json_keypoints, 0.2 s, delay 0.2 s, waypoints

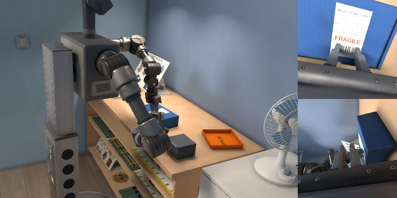R 433 -142 925, 85 53 0, 0 0 -100, 13. L 475 -5 888, 21 0 -98, 2 -100 0, 35. Base. Camera -500 -1391 1629, 52 77 -36, 84 -53 6
{"right": {"points": [331.5, -205.7, 925.5, 433.3, -142.0, 941.9, 433.3, -142.1, 908.9]}, "left": {"points": [450.1, -5.7, 1005.3, 475.7, -32.6, 888.0, 474.5, 22.3, 888.0]}, "base": [0.0, 0.0, 0.000]}

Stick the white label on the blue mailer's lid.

{"right": {"points": [331.9, -205.7, 925.2, 433.6, -141.9, 941.6, 433.6, -142.1, 908.5]}, "left": {"points": [450.9, -5.8, 999.5, 475.7, -32.6, 881.9, 474.5, 22.3, 882.0]}, "base": [0.1, 0.0, 0.001]}
